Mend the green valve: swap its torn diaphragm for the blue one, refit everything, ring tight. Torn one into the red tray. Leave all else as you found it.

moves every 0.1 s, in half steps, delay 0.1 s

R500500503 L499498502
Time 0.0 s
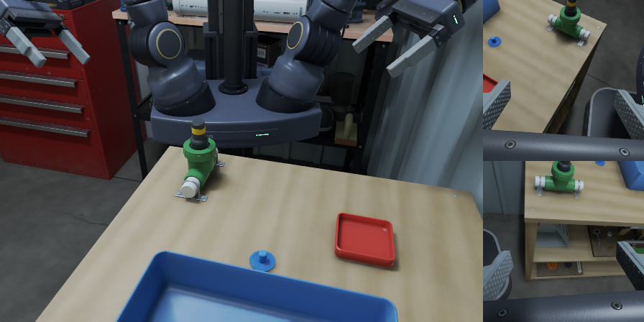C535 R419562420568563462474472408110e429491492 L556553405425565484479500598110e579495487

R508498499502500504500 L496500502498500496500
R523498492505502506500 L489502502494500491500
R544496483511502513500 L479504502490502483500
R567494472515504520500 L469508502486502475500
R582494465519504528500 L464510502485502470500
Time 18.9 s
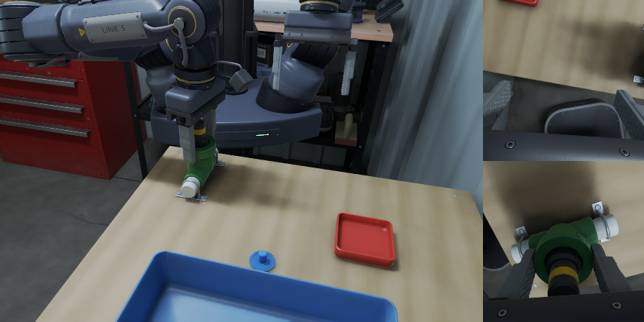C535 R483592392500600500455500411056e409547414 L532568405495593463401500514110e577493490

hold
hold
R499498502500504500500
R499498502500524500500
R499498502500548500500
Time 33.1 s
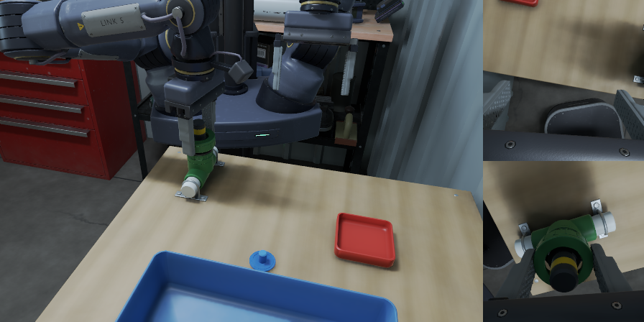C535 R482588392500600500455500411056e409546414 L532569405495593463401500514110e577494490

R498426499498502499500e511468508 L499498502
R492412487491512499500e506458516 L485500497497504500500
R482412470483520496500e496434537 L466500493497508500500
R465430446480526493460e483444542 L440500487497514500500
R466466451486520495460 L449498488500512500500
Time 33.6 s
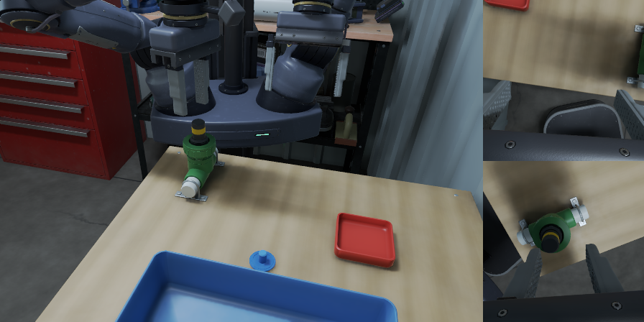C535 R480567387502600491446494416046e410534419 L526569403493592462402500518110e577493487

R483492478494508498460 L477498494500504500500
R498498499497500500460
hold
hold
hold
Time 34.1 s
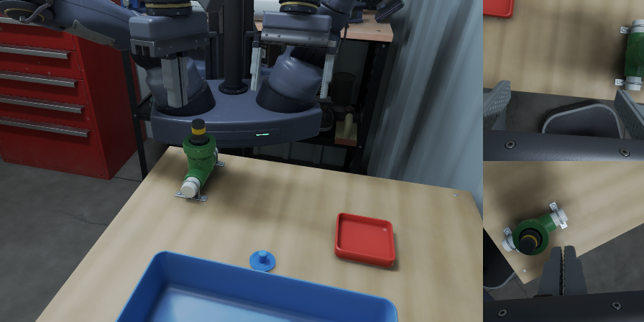C535 R476565382503599487441491420000e408531423 L521568402491592462402500522110e576494482

R500498503500500500540 L513498507
R500498503500500500540 L525498510
R506502509500506500540 L529498511
R510506517503512500540 L526500509
R517514527504520501540 L515500506
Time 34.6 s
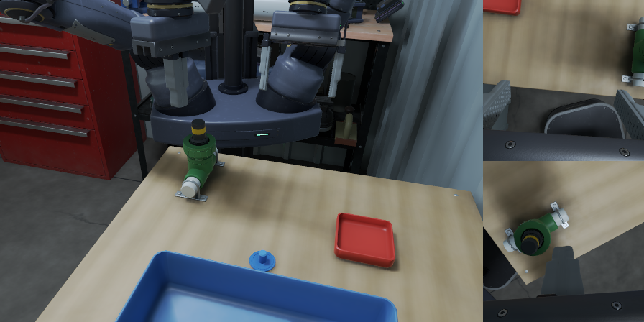C535 R477565383503599487439492421003e408530423 L526568403491592462402500522110e577494486

R523522533506528499540
R522530535506532499540
R518538530506534499537 L500498503
R510546520507534497500
R503552510507534497500e498518489
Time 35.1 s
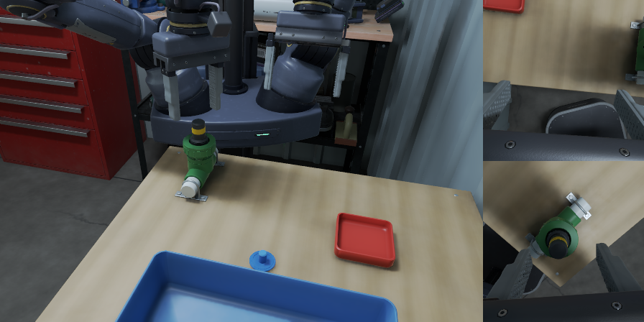C535 R482575391500600493417496444076e410530422 L528568404491592462402500522110e577493488

R501554506507534500500e498522486
R500552503507532500500
R500546503506528499500
R500538503504524498500
R500528503503518500500
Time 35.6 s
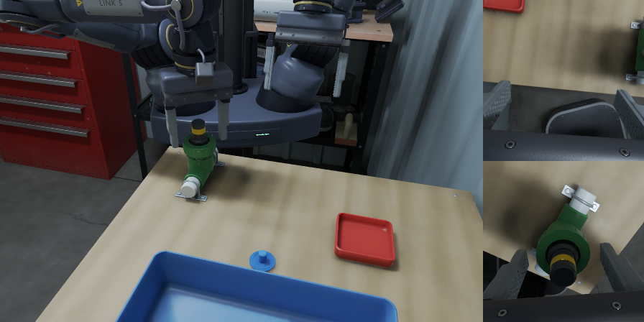C535 R482588392500600499405499468076e410534420 L528568404491592462402500522110e577493487

R499520504503514500500
R500510503
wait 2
R500498503500500500460
R500498503500500500460
R499498502500500500460
hold
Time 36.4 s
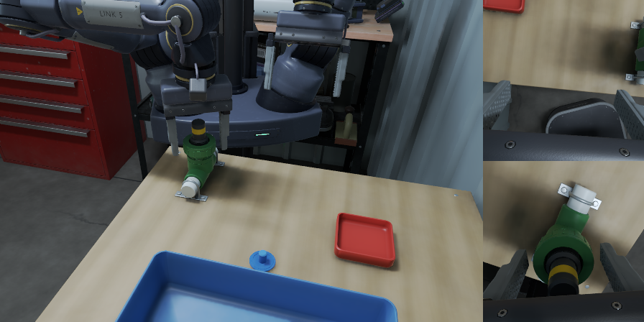C535 R483592392500600500403500476076e409535419 L528568404491592462402500522110e577493487

hold
R502498501500500500460
R499498502500500500490
R499498502500500500490
R499498502499498502490
R499498502499484502500
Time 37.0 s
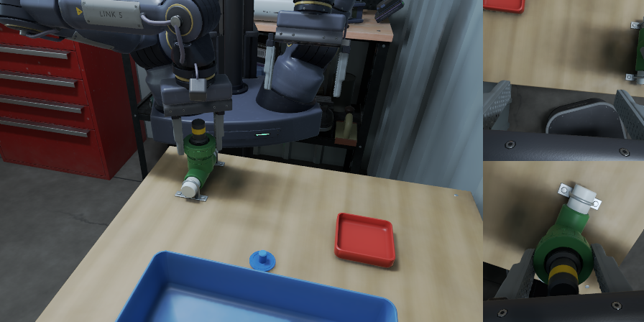C535 R483591392500600500403500475057e409535419 L528568404491592462402500522110e577493487

R499498502500470500500
R499498502500462500500e499518492
R499498502500458500500
R499496502498456499500
R499496504498454499500
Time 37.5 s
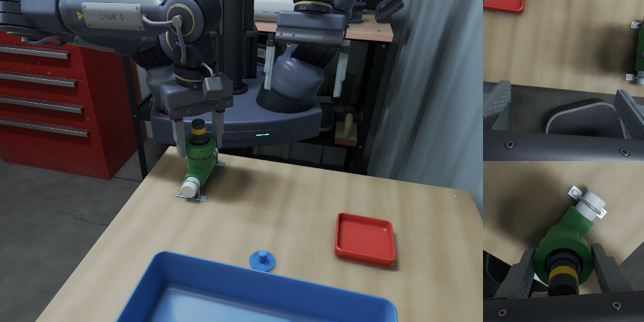C535 R483591392500600500413500450057e409537418 L528568404491592462402500522110e577493488

R499494502500456500500
R499492502500458500500
R499492502500458500500e500514493
R499492502500462500500e500516493
R499492502500474500500
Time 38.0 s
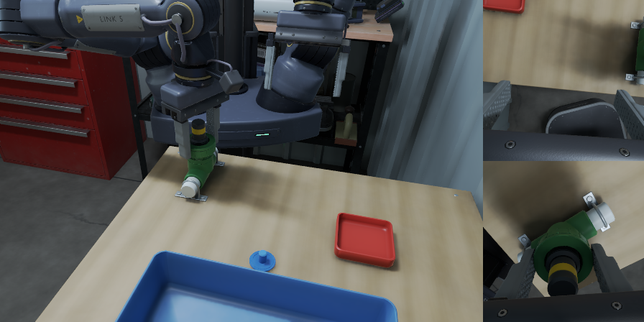C535 R482591392500600500438500422057e409540417 L528568404491592462402500522110e577493488

R500498503
hold
R500500503500500500500
R500496503
R500482503
R500464500
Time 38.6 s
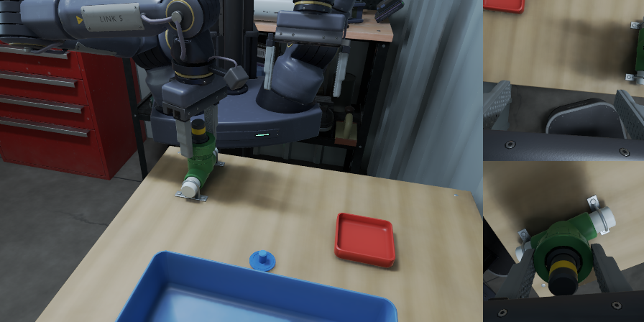C535 R482589392500600500444500417056e409540417 L527568404491592462402500522110e577494488

R500446500
R500430503
R500416503e515466510
R498412499497502500500e515468510 L499500502
R486432478491510499500 L487500498500502500500
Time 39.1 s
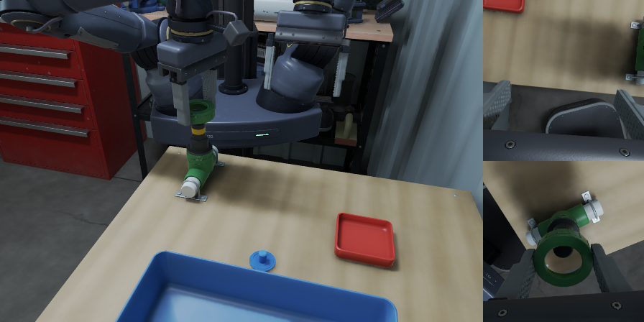C535 R482572392500600500444500417056e411533419 L528568404491592462402500522110e577494488

R471464455486518495500 L470498494500506500500
R456486434482524494500 L448498487497512500500
R448502421477526494500 L427500482497516500500
R446510414476528493500e467514511 L414500480497518500500
R444514413477530491500e470518508 L406500477497518500500
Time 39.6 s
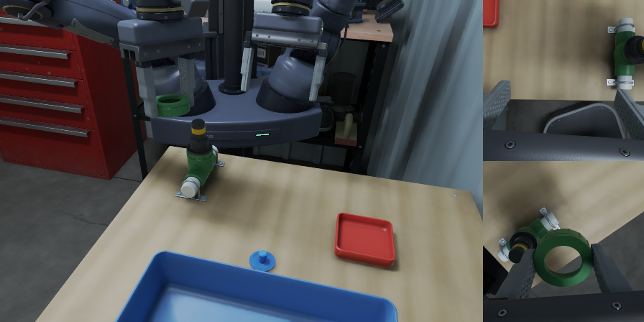C535 R472565375503599484428491431056e408530424 L514569400488592462405500531110e576494478

R446518417477530491500e473518507 L406498477499518502500
R448520418477528494500e477518505 L407498478499518502500
R448520418477528494500e480518503 L412500479497518500500
R452518426477526494500e484518501 L424500483496516502500
R462514443482520494500 L442498488498512503500
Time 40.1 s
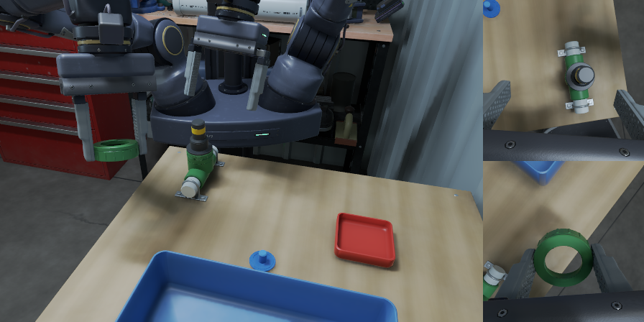C535 R458571352503593463412486455056e401535425 L489569393481591463412500547110e566498458

R478508465490512497500 L466498493499508502500
R492502484494508498500 L487498498
R500500497497502500500 L497498500
hold
hold
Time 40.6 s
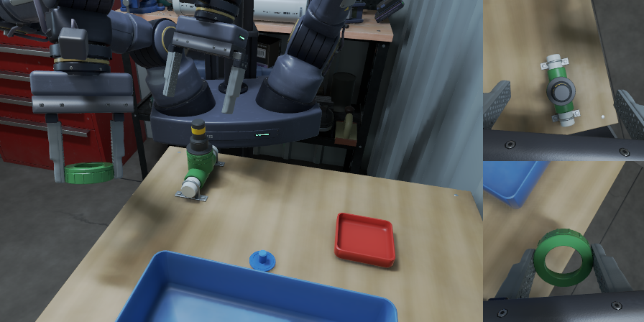C535 R453573345502590456408484464056e399537425 L482569392478591464414500551110e561500453

R502496504500500500500
hold
L503498502
L506498502
hold
hold
